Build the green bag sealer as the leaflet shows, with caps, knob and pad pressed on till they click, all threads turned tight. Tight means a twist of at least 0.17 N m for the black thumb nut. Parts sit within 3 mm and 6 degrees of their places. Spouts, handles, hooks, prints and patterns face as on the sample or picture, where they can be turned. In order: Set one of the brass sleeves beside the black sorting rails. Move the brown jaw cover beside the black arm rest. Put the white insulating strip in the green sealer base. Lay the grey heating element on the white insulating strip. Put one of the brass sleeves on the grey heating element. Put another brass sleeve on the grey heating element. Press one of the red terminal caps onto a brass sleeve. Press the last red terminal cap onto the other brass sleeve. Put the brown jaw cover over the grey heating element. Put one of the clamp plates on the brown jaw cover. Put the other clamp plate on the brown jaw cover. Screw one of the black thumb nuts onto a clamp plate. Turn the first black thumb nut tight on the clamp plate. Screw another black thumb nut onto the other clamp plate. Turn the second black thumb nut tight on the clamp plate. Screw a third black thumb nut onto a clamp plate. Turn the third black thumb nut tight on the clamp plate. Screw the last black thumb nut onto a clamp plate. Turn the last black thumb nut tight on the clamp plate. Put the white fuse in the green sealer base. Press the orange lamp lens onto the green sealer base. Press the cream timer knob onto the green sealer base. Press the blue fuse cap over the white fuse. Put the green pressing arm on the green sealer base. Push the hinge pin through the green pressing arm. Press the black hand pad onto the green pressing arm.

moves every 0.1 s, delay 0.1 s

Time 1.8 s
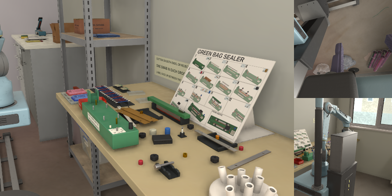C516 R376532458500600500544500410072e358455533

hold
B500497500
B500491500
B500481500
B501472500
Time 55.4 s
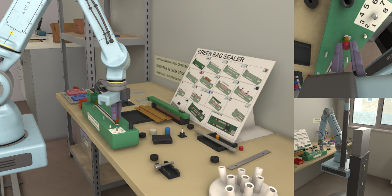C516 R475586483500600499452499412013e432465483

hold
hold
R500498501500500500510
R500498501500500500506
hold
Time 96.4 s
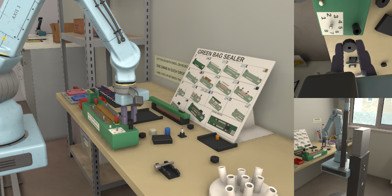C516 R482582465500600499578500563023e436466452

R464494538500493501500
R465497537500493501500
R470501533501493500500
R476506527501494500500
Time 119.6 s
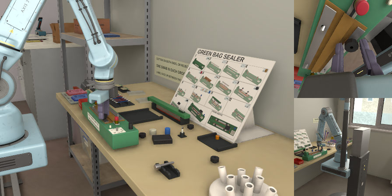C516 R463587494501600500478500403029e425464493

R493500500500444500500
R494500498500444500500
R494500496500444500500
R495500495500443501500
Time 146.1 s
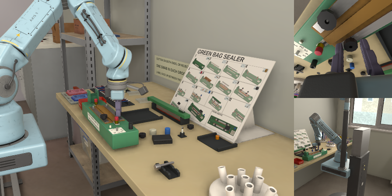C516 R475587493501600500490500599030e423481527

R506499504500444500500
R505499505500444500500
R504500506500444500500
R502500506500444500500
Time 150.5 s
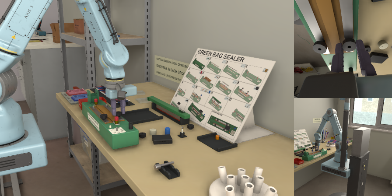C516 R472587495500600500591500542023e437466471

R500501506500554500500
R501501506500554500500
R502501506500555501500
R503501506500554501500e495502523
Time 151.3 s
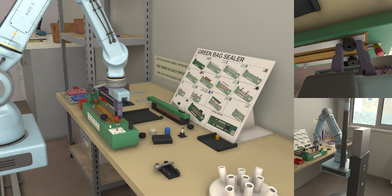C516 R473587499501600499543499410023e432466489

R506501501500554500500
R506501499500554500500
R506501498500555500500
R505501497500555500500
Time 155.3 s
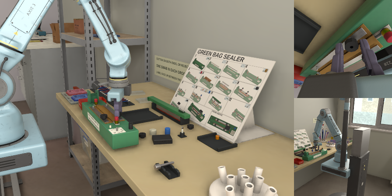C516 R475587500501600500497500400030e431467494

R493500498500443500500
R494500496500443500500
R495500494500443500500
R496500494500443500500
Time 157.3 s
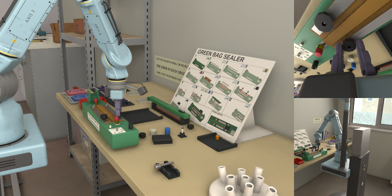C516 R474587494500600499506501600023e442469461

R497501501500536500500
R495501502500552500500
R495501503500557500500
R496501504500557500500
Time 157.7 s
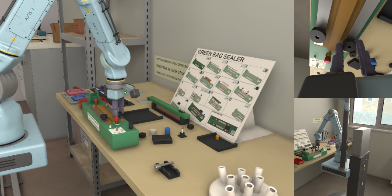C516 R473587494500600499560501580023e440468466

R497501505500557500500
R498501506500557500500
R499501506500556500500
R500501506500557500500
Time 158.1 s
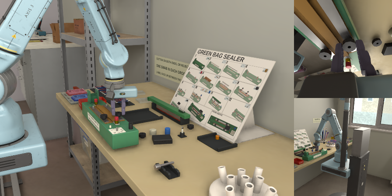C516 R472587496500600500600500506023e436466474

R502501506500557500500
R503501506500557500500
R504501505500558500500
R505501504500557500500
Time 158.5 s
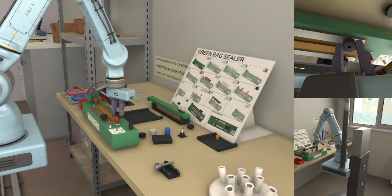C516 R473587498501600500569499427023e434466483

R505501503500556500500e495503524
R506501502500557500500e496504524
R506501501500558500500
R506501500500557500500
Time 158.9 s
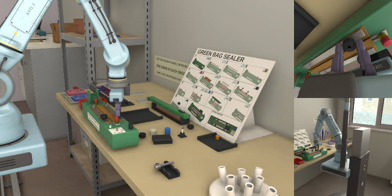C516 R475587499501600500489500401023e432467492

R506501498500557500500
R505501497500556500500
R504501496500557500500
R503501496500557500500
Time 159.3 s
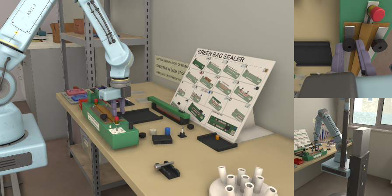C516 R477587498501600499417500444023e430469501

R502501495500557500500
R501501495500557500500
R500501495500557500500
R498501495500557500500
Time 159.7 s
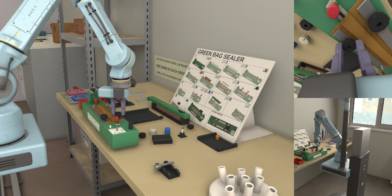C516 R477587496501600499404501528023e428472510

R497501496500557500500
R496501497500557500500
R495501497500557500500
R495501499500557500500
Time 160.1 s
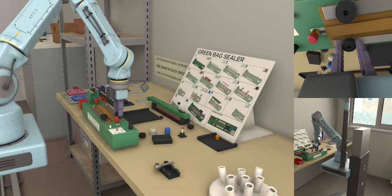C516 R476587494500600500460500592023e425478521

R495501500500557500500
R496501501500545500500
R498501501500522499500
hold
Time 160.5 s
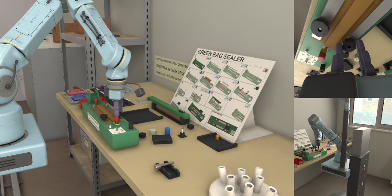C516 R474587494500600500528500596023e422485532

R500501500500502500500
hold
hold
R500501500500501500510
R500501500500501500506
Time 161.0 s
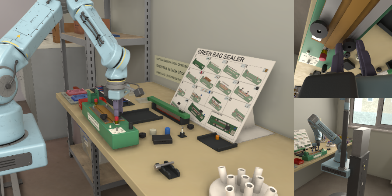C516 R474587494501600500530500595023e421486533

hold
hold
R500500500
R499499499
R500494498500499501500
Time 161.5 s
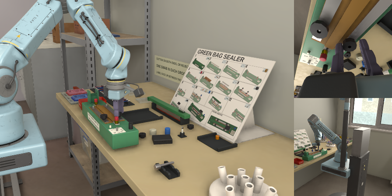C516 R474587494501600500531500595029e421486533

R501488498500497501500
R508486497500488500503
R517488494500474500500
R525494492500463500500
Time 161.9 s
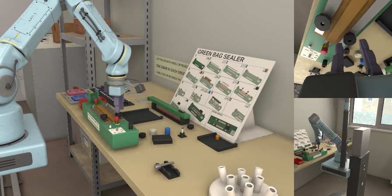C516 R475582493501600500523500597030e421483530

R527500491500459500500
R528506490500457500500
R527510490500456500500
R525513491500456500500
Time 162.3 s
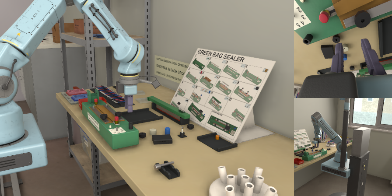C516 R485581490500600500472501596032e430480519

R523516492500457500500
R520520494500457500500
R516523495501457500500
R510522496501465500500
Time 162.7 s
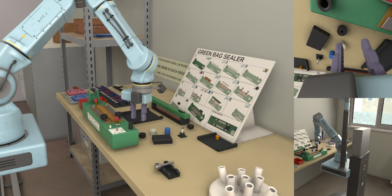C516 R497589485500600499414501551032e442482509

R504517498500480500500
R501510500500491499500
R500504500500497500500
R500501500
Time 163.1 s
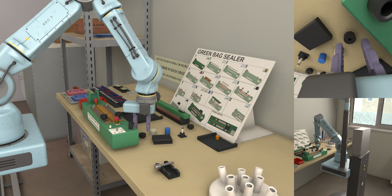C516 R500597484501600500401501517032e449485504

hold
hold
R500504500500500499500
R500508501
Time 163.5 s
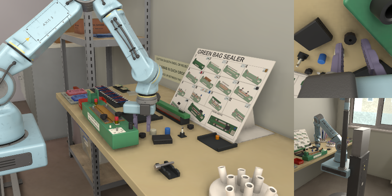C516 R500597484500600500401500517032e449485504

R500510500
R500509500
R500507500
R499504500500500500468
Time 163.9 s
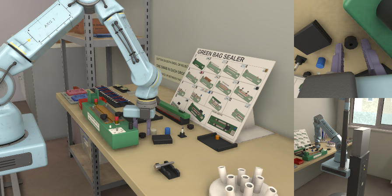C516 R500601484501600499401501516032e451487504

R498502500
R498500500
hold
R499500500
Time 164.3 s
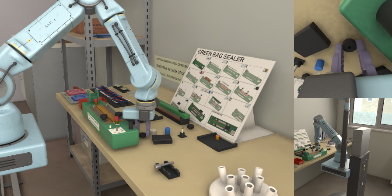C516 R499602484501600499401501516024e451487504

hold
hold
R500493500
R500485500
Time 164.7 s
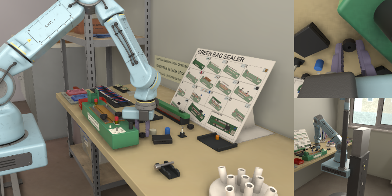C516 R499602484501600499401501516023e451487504

R500480500500499500500
R500479500500497500500
R498478502500489500500
R496478503500480500500
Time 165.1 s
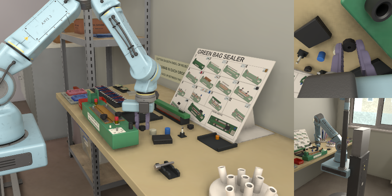C516 R499595484501600500401501515023e447483503

R494479504499469500500
R491481505499461500500
R489482507500457500500
R487484509500456501500
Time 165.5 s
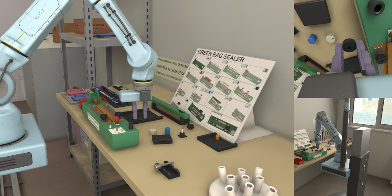C516 R496585486501600499405501470023e440475498

R485487510499456501500
R484488510500455500500
R483490510500455500500
R483492511500456500500
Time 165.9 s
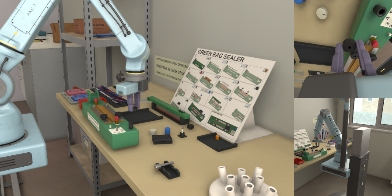C516 R489579490501600499445500416023e434468491

R482493512500456500500
R481494512500456500500
R481496512499456501500
R481496512499456501500
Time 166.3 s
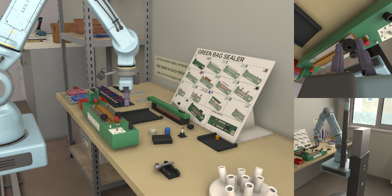C516 R482576495501600500510499400023e428463486

R481497511500456500500
R481498512501456500500
R481499512500455500500
R481500512500456500500
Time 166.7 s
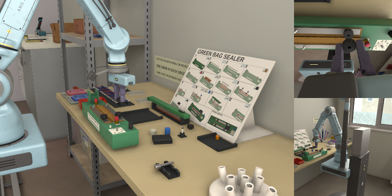C516 R473574501501600499571499429023e424461483

R481501512500456501500
R482502512500456501500
R482502512500456500500
R481503511500456500500
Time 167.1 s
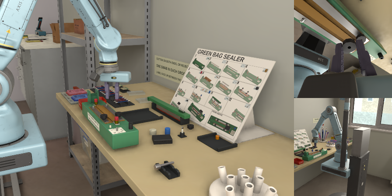C516 R465575506500600499600500490023e422459481

R481504511500456500500
R482505512500456501500
R482506511500456501500
R482507511500458501500
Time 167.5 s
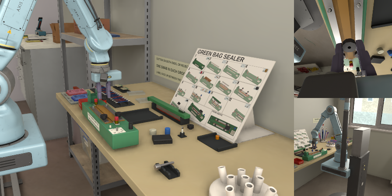C516 R457577512501600499583500556023e422459480

R482508511500465500500
R484510510500473500500
R489512507501483500500
R494512503501493501500
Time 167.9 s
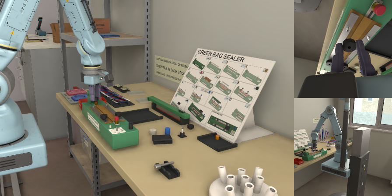C516 R450580516501600499546501589023e424460482

R498507501500498501500
hold
hold
hold
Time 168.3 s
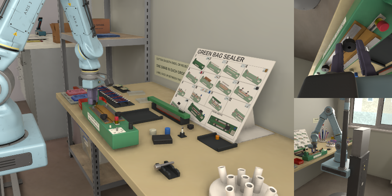C516 R447584517500600499536501593023e426462483

R500501500500500499500
R501502500
R500503500
R500505500
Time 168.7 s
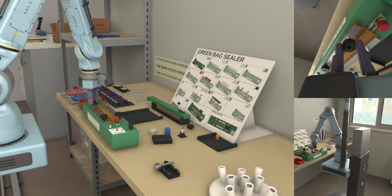C516 R448584517501600499536501593023e426462484

R500505500
R500504500
R500503500
R500503500
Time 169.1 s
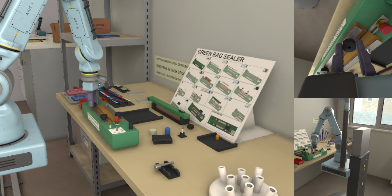C516 R448586517501600499536501593023e428463485

hold
hold
R498501501501524500500
R496501503501548500500
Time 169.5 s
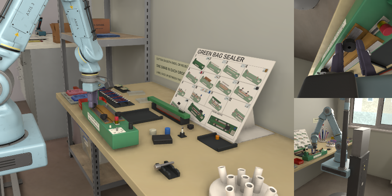C516 R447587517501600499540501592023e428463486

R496501504501556500500
R497501505500556500500
R498501505500556500500
R499501506500556499500
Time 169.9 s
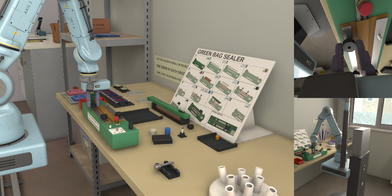C516 R446587519500600499595500532023e424462491

R501501506500556500500
R502501506500557500500
R503501505500557499500
R504501505500556499500
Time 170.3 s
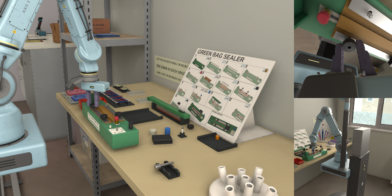C516 R446587521500600500586500449023e419462498

R505501504500556500500
R505501503500557500500e489504518
R506501502500557500500
R506501501500557500500
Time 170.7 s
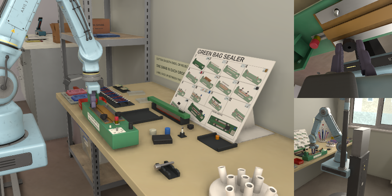C516 R448587523500600500518500402023e414463504

R506501499500556500500
R505501498500557500500
R505501497500556500500
R504501496500556500500
